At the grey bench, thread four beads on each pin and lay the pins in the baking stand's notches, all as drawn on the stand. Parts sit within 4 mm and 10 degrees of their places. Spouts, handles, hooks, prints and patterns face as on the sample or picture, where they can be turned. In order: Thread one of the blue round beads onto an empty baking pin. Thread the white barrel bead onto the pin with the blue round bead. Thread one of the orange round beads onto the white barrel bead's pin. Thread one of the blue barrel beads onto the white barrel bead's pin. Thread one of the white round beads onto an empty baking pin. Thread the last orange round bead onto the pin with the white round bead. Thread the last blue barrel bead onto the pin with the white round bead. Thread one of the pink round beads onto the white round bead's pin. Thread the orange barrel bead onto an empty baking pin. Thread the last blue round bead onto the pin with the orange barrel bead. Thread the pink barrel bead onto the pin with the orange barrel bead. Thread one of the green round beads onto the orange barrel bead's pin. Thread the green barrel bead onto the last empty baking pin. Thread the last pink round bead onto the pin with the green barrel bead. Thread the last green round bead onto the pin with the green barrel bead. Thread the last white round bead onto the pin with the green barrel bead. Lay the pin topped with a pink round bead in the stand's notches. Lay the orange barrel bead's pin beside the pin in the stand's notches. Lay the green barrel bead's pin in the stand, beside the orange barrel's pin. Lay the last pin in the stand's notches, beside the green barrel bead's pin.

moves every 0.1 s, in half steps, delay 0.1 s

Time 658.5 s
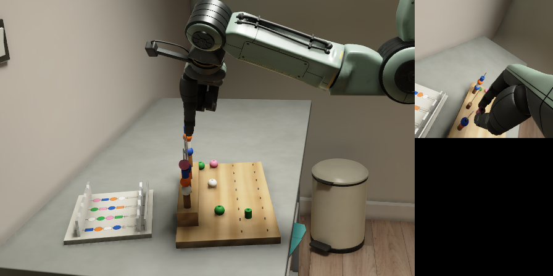C519 R484581512483599501506500600002t519540649i522570651m508553579r487551570e578545470

Ri500495499
Rm500500501r500500501
hold
hold
R500500500500498500500
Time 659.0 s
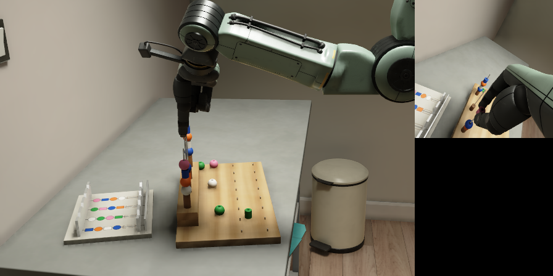C519 R483581513483598501506500600002t519540649i521570651m508553581r487550571e578545470

R500502500
R502504501503500499500
R502506501504500500500
R502512501
R502522501
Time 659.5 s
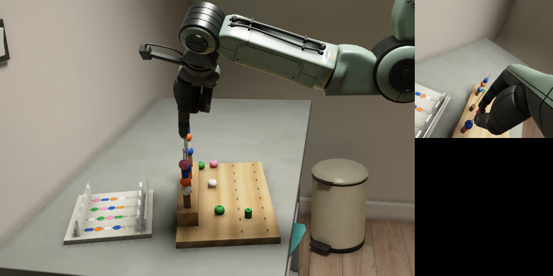C519 R483582513483598503505498600002t519540649i521570651m508553581r487550571e579546470

R500530500
R500542500
R500556500
R500554500t500503499i500497499
R500540500t499500500i500499500
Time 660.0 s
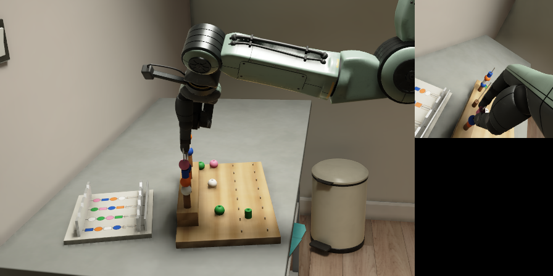C519 R483595513483599503505498600002t519540649i521570651m508553581r487550571e580546470

R500524500t500499500i500501500
Ri500501500
Rt501499500i500501500
Rt501499500i500502500
Rt500495500i499505500
